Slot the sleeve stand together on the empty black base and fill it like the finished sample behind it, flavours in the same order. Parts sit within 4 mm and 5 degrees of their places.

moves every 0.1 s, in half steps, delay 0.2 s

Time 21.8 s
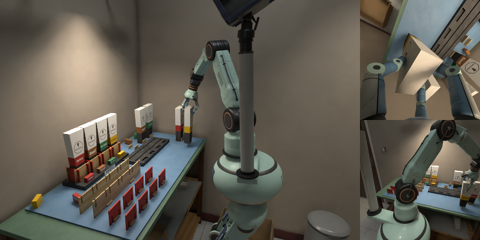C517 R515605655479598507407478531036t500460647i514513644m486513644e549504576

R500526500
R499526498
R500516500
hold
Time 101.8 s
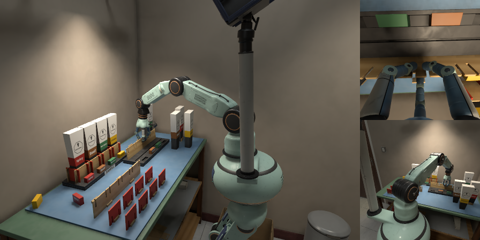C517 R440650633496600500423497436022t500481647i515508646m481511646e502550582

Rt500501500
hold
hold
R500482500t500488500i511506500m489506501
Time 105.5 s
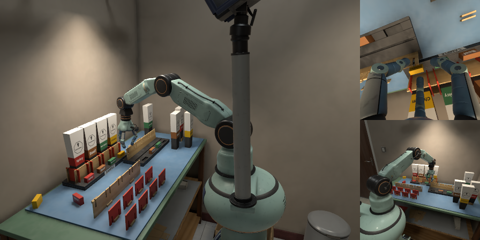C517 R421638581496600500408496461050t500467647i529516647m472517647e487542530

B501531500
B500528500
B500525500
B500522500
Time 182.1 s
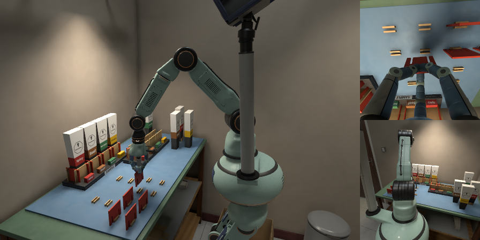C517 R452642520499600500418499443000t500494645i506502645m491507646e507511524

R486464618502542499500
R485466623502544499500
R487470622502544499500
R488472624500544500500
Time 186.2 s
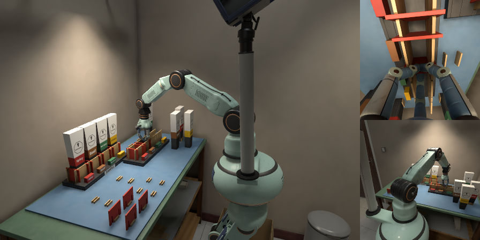C517 R444647626499600505441495581000t500494645i506502645m491507646e503541575

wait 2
R500504500t500496501i506503502m495503499
Ri509505503m494504499
Ri511506504m494504499
R500502500i511506504m493503499
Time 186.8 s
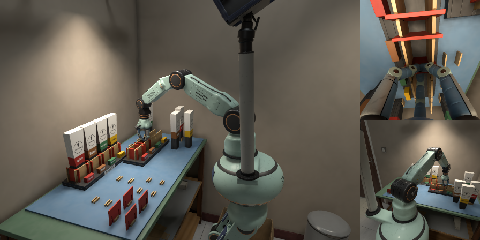C517 R444647626499600505441495581006t500491646i508504645m488509645e503541575

Rt500498501i509505504m493503501
Rt500497502i507504503m496502501
Rt500495503i504503503
Rt500495503i500501502m501500501
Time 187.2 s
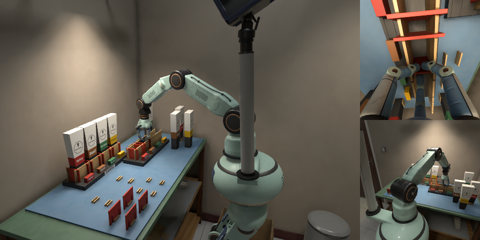C517 R444647626499600505441495581014t500491646i512505647m481512645e504540575

Rt500495502i497500500
Ri494499498
Rt500497500i493499497
Rt500501498i494500496
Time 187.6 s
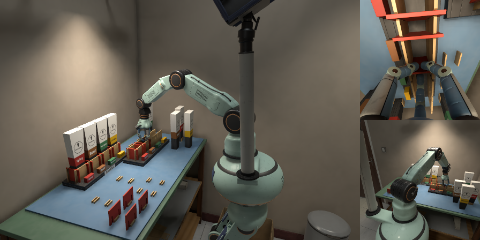C517 R444647626499600505441495581014t500487648i509503647m481512646e503540575

Rt500504497i498502498
R500500500t500505497i501504499
R501484502t500502500i505505501
R501470502i507505502
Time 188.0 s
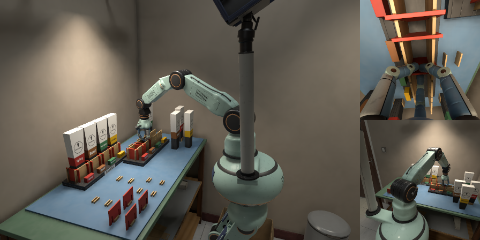C517 R444647626499600505441495581010t500490646i506504644m481512646e503541575

R500476500i507503503
R500492500i502499502
Ri498497501m499499500
Ri496497499
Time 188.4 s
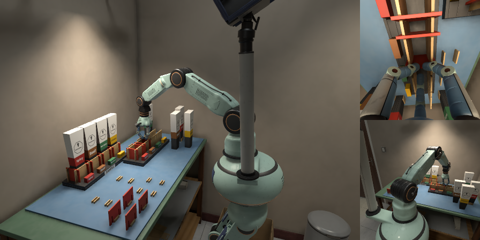C517 R444643626499600505441495581015t500490646i513507647m481512646e504538574

Ri496499499
R500498500t500490500i506504499m502498500
R500492500t500487500i510506500m499500500
R502484495500498500500t500489500
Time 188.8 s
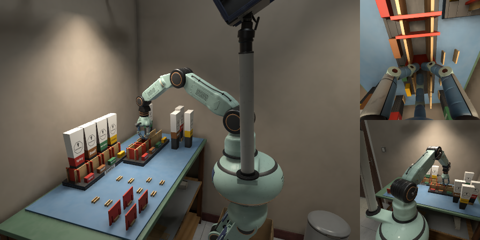C517 R444643626499600505441495581015t500488647i511506646m481511646e504538574

R505482472500492500500
R509486442499482498500
R513490412499470498500i501501500
R515490393499462498500
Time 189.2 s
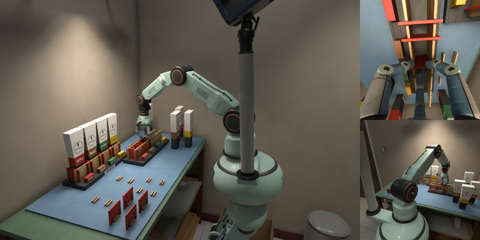C517 R445640620499600505436496576029t500477647i520511647m480511646e505533571

R516490383499458498500
R517494380498458497500
R518496377498458497500
R515498377496460498500
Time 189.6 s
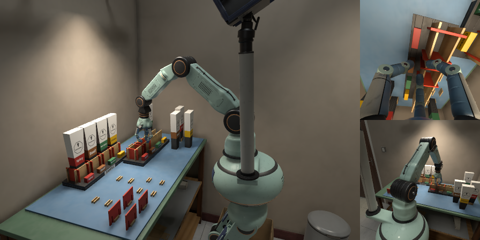C517 R448638595499600505416496554030t500477647i520512647m480511646e508520558

R517500376496460498500
R515502377497460499500
R514502379497460499500
R516504378498462497500
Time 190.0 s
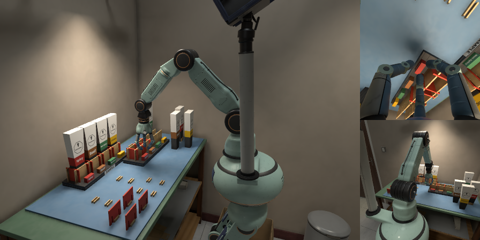C517 R452638568499600504403498526030t500477647i520512647m480511646e510512545

R515506377498462497500
R514506375497460499500
R514506379497460499500
R514508379497462499500
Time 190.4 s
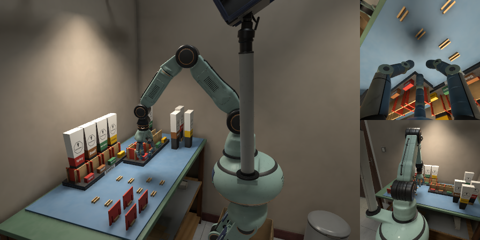C517 R455639541499600503400499497030t500477647i520512647m480511646e511509533

R514508379497462499500
R514508379497460499500
R515510377497460499500
R514512379497462499500
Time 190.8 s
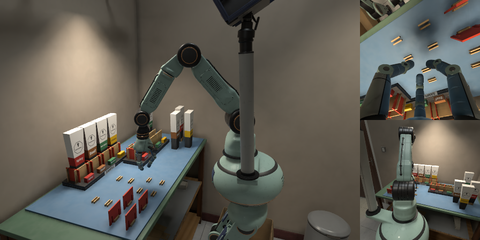C517 R458641514499600502406500467030t500477647i520512647m480511646e511508521

R516512378497460499500
R514510386497460499500
R512508404497470499500
R510510428497480499500
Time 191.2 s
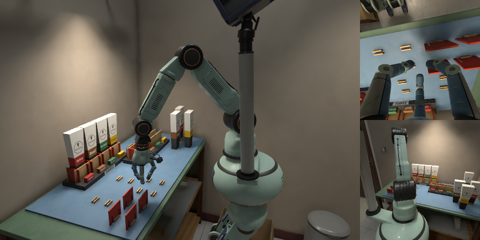C517 R461643488499600501419500441030t500477647i520512647m480511646e510510508

R504514463
R503518489
R500512500
hold
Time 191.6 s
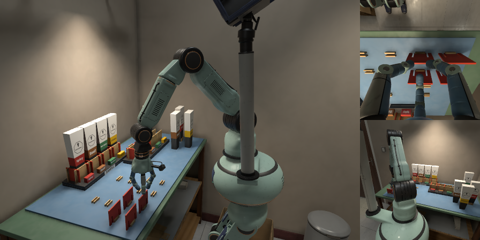C517 R463646478499600500425500434030t500477647i520512647m480511646e509513502

hold
R500500500500498500500
hold
hold
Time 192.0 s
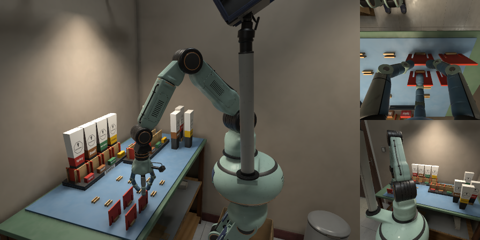C517 R463646478499600500425499434030t500477647i520512647m480511646e509513502

hold
hold
hold
R500498500
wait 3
R500514500t500505500i496497500m504498500
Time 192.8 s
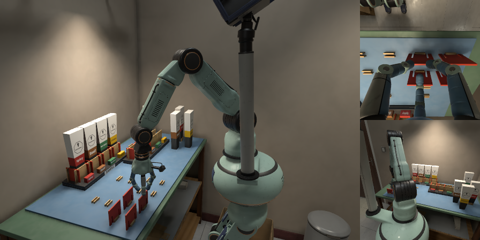C517 R463646478499600500425499434030t500477647i520512647m480511646e509513502

R502528499
R500534500t500505500i496497500m504498500
R500528500t500505500i495498500m504498500
R500516500t500505500i495498500m504498500
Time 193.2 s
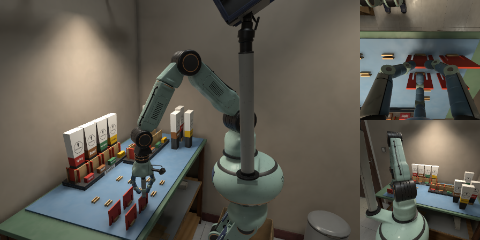C517 R463651478500600500425500434021t500482647i517509647m483509646e506516501

Rt500505500i495498500m504498500
Rt500505500i495497500m504498500
Rt500505500i495497500m504498500
Rt500505500i495497500m504498500
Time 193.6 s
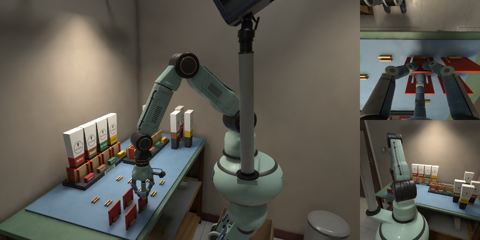C517 R463653478499600500425499434010t500488647i511507647m487507647e505517501

Rt500500499i495497500m500500499
Rt500501499i497499499m503498499
Rt500510495i488494492m514492492
R500496500t500519490i478488482m524486484
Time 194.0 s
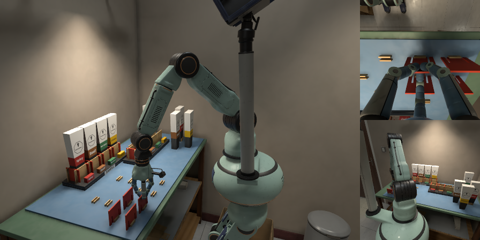C517 R463653478499600500425499434005t500490646i507504648m488507647e505517501

R500474500t500523485i472484475m530483476
R500454504500502500500i473485476
R499458526500510500500
R496470553500518500500
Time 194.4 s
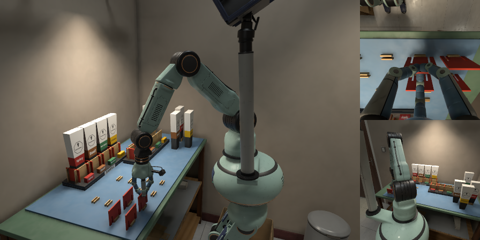C517 R463648479499600500425499434000t500494645i505502646m490506646e508514502

R492474583500528500500t500521486
R490472604500534500500
R490472616500536500500
R488472617500534500500
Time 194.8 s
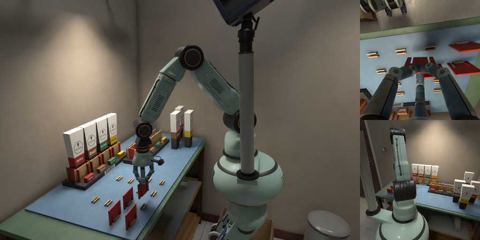C517 R461641495499600499414499450000t500494645i505503645m490506646e511508512

R489474619502534499500
R489474619502532499500
R486476618502532499500
R487478620502532499500
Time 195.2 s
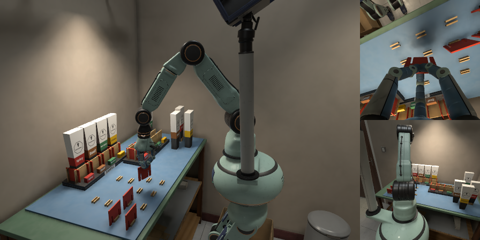C517 R459636521499600499404499472000t500494645i505503645m490506646e514505525

R487480620502532499500
R488480617500532500500
R487480620503532501500
R487480622503532501500
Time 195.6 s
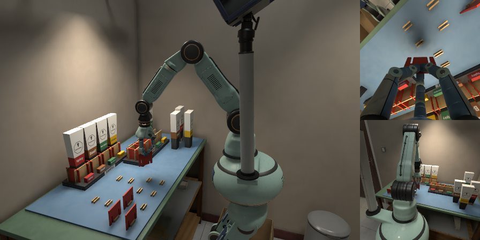C517 R456631547500600499400499496000t500494645i505503645m490506646e516505536

R487484620502532499500
R486486618502532499500
R486486621503532501500
R486486621501532502500
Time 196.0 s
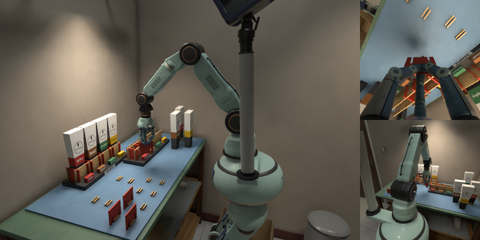C517 R454627573500600500402500521000t500494645i505503645m490506646e515508547

R486490621500532500500
R484492622502534499500
R483494620503534501500
R485494619503534501500
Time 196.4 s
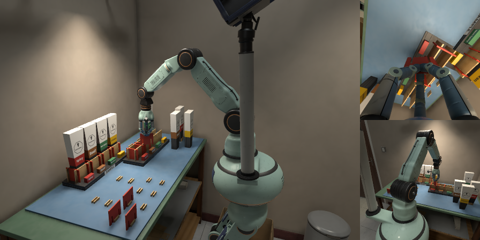C517 R451625600500600499410500544000t500494645i505503645m490506646e513515559

R485496616502536499500
R483500613500536500500
R487504588501532502500
R491506560503528501500
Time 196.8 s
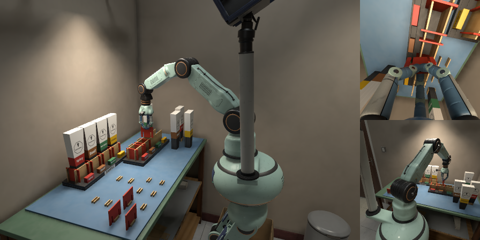C517 R448624625500600499425500566000t500494645i505503645m490506646e510529573

R494512531503516501500
R498518508
R500512500
hold
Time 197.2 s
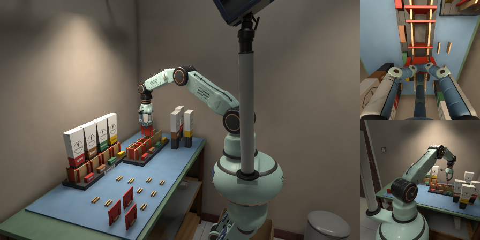C517 R447626633500600500434500575000t500494645i505503645m490506646e508536578

hold
R498508497503504498500
R497518495507506496500
R498536497505504497500
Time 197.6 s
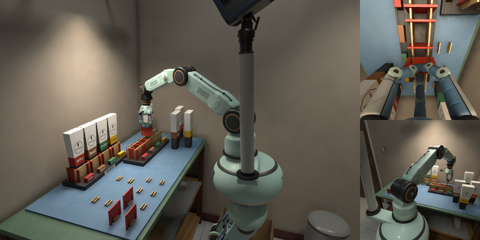C517 R447627633500600501435499576000t500494645i505503645m490506646e508536577

R499548498
R500552500
R500546500
R500528500
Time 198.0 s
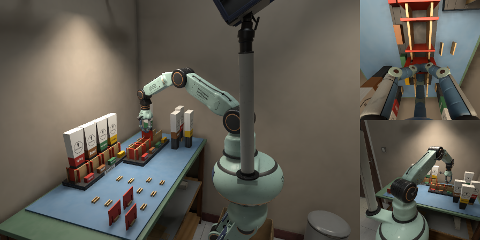C517 R446637633501600504436498577000t500494645i505503645m490506646e506540578

hold
hold
R502528499
R502550499
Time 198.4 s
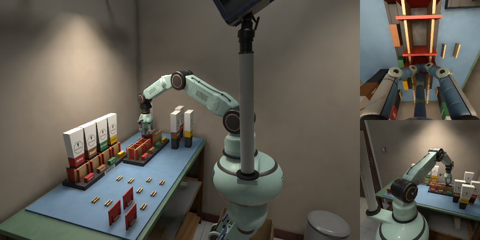C517 R446640633501600504436498577000t500494645i505503645m490506646e505542578

R500540500
hold
hold
Rt500502498i491495494m513492491
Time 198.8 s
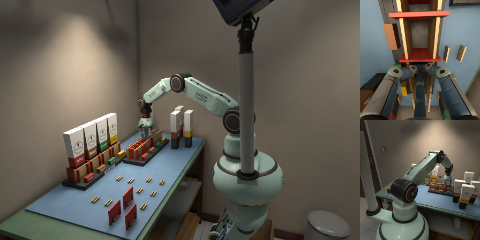C517 R447647633501600504436498577000t500494645i505502645m490507646e504545579

Rt500494502i507504503m494504500
Rt500495501i510506503
Ri511508504m494504499
Rt500498501i510508504m493503499
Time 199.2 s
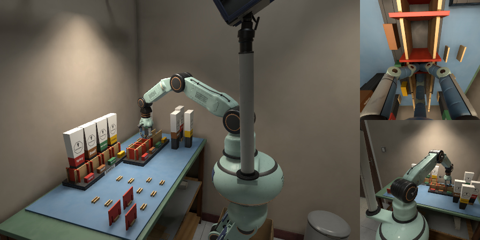C517 R447647633501600504436498577007t500490646i508504646m487509646e504545579

Rt500496501m494503500
Rt500494502i505506503m497502501
Rt500493502i502504502m499500501
Rt500493503i498502501
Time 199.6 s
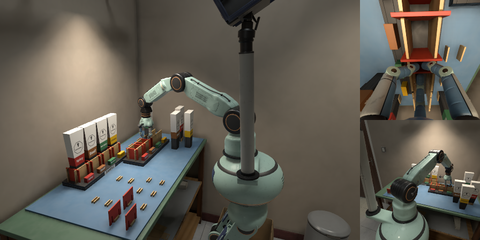C517 R447647633501600504436498577015t500489646i512506648m480512646e504545579

Rt500493503i496501500
Rt500494503i494501498
Rt500497502i494501498
R500502500t500500501i496502498
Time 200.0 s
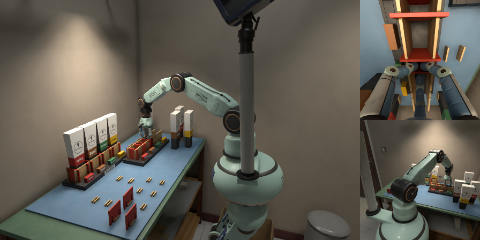C517 R446647633501600504436498577015t500485648i508504647m480512646e504545579

R500486500t500503499i498502498
R500472500t500506497i501503499
R501476502t500504498i504502500
Rt500501499i505501501
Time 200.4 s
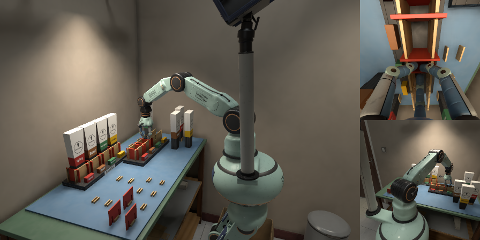C517 R446644633501600504436498577012t500488647i505505645m480512646e505543579

Ri503499501
Rt500499500i500499501
R499498498t500490501i509505501m501499501
R499490498t500488500i511506500m500500501
R500482496500498500500i509505500
